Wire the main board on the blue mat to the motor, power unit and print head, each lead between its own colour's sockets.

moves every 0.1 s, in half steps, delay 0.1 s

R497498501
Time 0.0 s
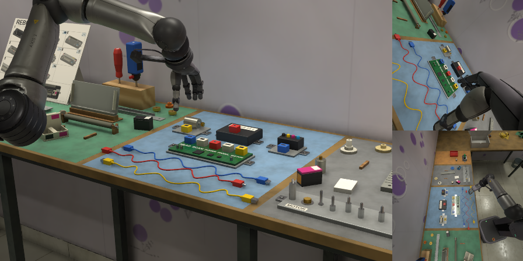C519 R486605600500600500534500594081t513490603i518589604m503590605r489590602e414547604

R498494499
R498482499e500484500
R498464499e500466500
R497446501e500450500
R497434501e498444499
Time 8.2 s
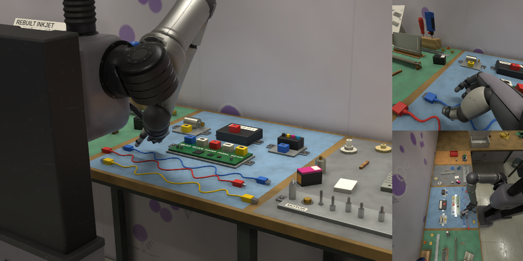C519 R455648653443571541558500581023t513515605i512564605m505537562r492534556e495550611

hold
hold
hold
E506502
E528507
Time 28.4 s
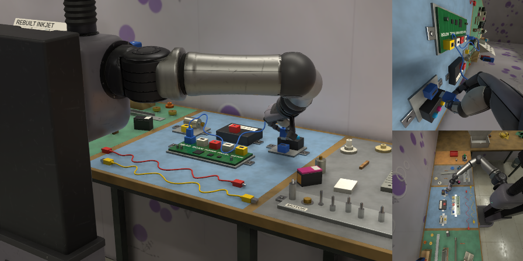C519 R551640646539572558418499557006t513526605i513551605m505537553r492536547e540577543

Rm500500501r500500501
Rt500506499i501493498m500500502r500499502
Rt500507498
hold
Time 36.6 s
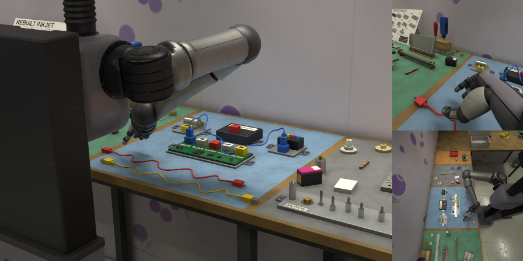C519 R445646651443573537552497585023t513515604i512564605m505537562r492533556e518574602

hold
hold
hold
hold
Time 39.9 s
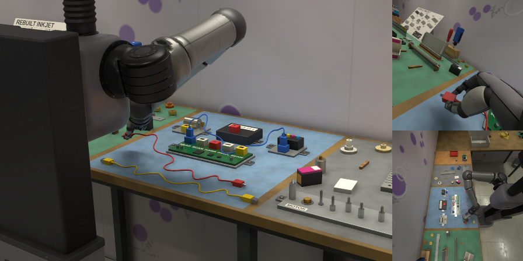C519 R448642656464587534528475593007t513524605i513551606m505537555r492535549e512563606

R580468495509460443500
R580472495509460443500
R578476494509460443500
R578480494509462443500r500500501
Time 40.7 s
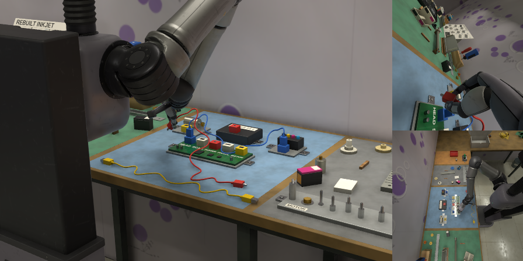C519 R478634654511592539462468587007t513524605i513551606m505537556r492535550e512538593

R580502493509460443500e509488476
R578506494510460444500e512494481
R577510492508462445500e512498485
R573512492508464448500e507502493
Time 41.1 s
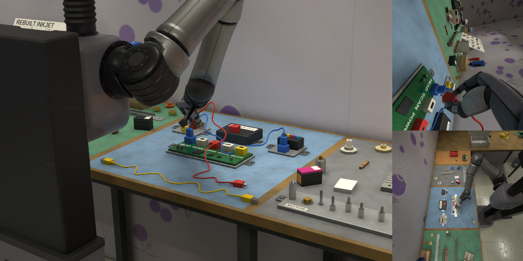C519 R492634653530582549433481572007t513524605i513551606m505537556r492535550e513535588

R560520494507472458500
R543524497504480469500
R522526498
R509522499500496493500
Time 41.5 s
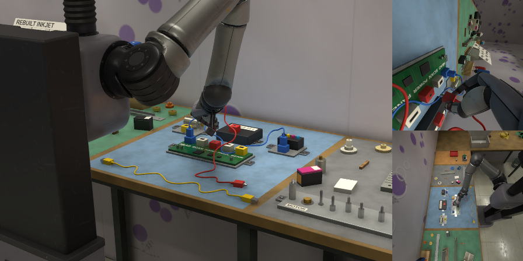C519 R503638652540572558420497559007t513524605i513551606m505537556r492535550e514536588

R500512500501498497500
hold
R497500499
hold
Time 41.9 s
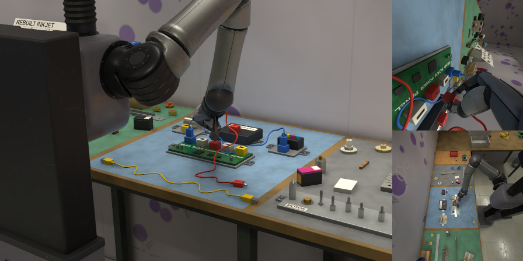C519 R504640652540570558419498558007t513524605i513551606m505537556r492535550e515538590

hold
R498504501499500498500
R498510501500500496500i500495499
R498514501t500505499m500500501
R498514501499500498500i501495499
R498508501488500507500
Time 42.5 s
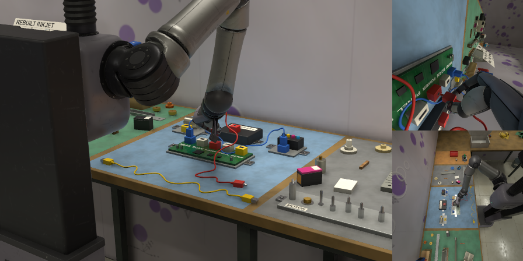C519 R504641653541570558419500558007t513525605i513552606m505537556r492535550e514539591

R499500503477500516500r500500501
R499498503469500522500
R500498504465500524500
R498500504464500525500
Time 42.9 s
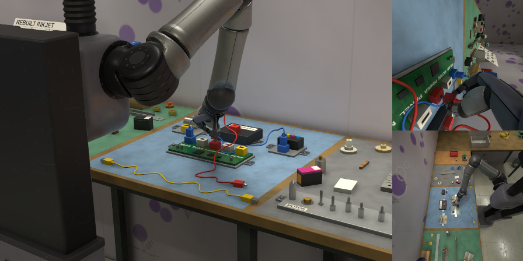C519 R503642653536578551419500558007t512525605i513551606m505537557r492535551e516539589

R499500506465500524500t503505498i501494498
R505498504467500523500t501507498i501491497r500500499
R512498504467502523500i501491497m500500499
R514498500465502524500i501492498
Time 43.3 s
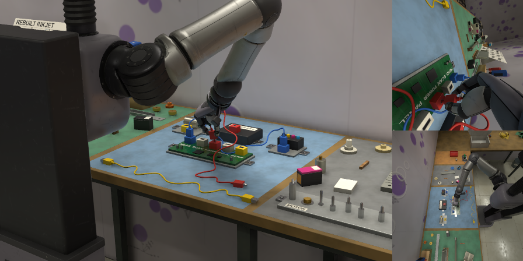C519 R502643653523592533418500558007t512524604i513550606m505537557r492535551e531551577

R507498500464500525500t501506499i501493498
R499498503465498524500t501507499i501492498
R498500504467498523500t501506499i501493498m500500501
R498500501477500516500
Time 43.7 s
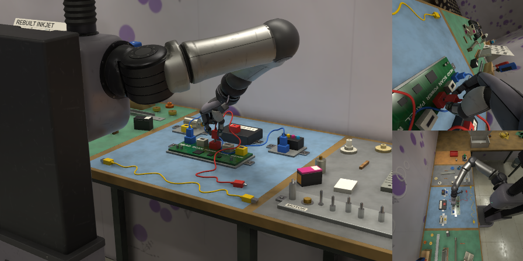C519 R504643653510599513419501558007t511524605i513551606m506537556r492535550e536566572

hold
Rt502507499i501492498
Rt502508498i501491497m500501500
Rt503509498i502490497m500501499r500500499
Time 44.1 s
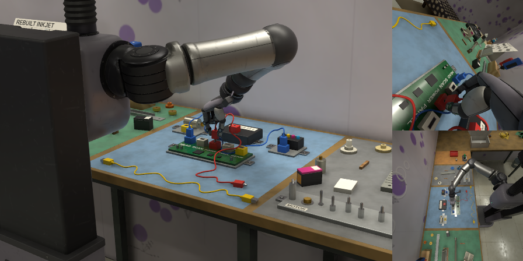C519 R504643653502600503419500558007t511524605i513551606m506537556r492535550e536568574

R497500499502500499500t503513497i502487496
R495502496511500495500t504520493i504480492m500500499
R496504493520500490500t504526489i505474487m500500499r500501499
R496508493521500492500t504527489i505474487m500500498r500501498
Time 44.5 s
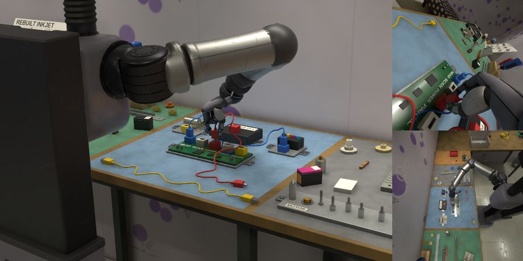C519 R504643653503600505419500558006t511525605i513550606m506537555r492535549e536568574

R498510497514500496500
R499512498507500503500i505474487m500500498
R502514499503500505500
R500516500
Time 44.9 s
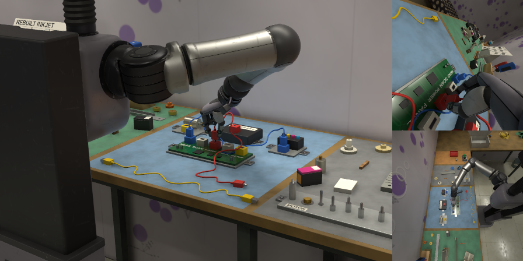C519 R504644652506599514419496558005t509526604i514549606m506538554r492536547e537568571

R498518501499500498500
R497520502497500495500
R496522500494500494500
R498526501498500501500
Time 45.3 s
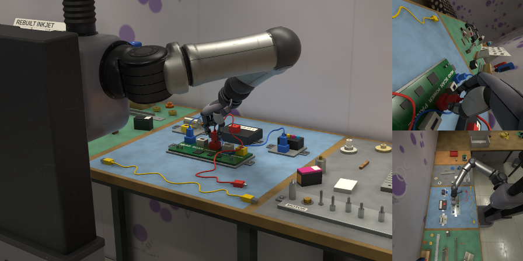C519 R504644652506599515419496558005t508526604i514549606m506538553r492536547e537569571

R503528501501500506500
hold
R504520502
R502520503497500499500
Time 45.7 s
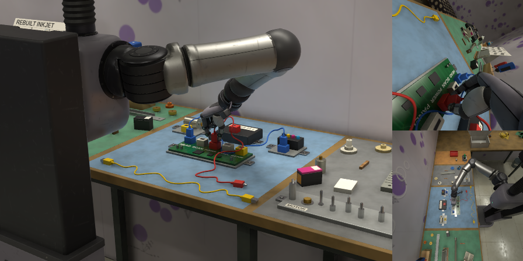C519 R504646652504599516419494558005t506525604i514548605m506538552r492536547e538570570

hold
hold
hold
R501512502
R498504501
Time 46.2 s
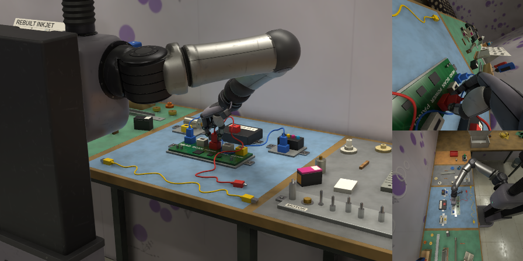C519 R504646652505599516419494558005t506525604i514548605m506538552r492536547e537570571

Rt508519494i503484493m500500502r500499502
R499504503t507504499i500500499m500499506r500498505
Rt505493500i497512500m500498507r500498507
R497504499t505492500i495514500m499499507r500499506
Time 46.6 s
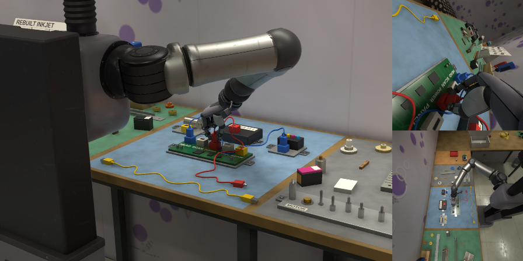C519 R504646653505599515419495558006t508525604i518549605m506537554r492535549e537570571

Rt505492501i497512500m499501507r500500505
Rt502496500i499505500m499502507r500500504
Rt500499500i500501500m500501506
Rt499499500i500501500m500502506
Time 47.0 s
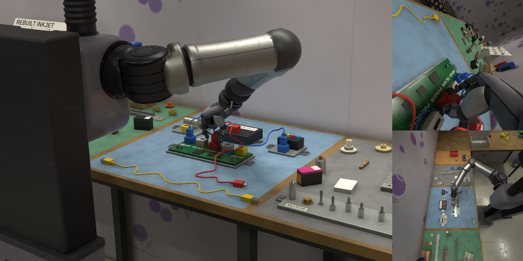C519 R504646652504599515419495558020t514516605i512563605m505536561r492534557e537570570

R494496499r500500499
R491488494t499498500i500501500r500500498
R486474485499496498500t500499500
R484462477496492498500
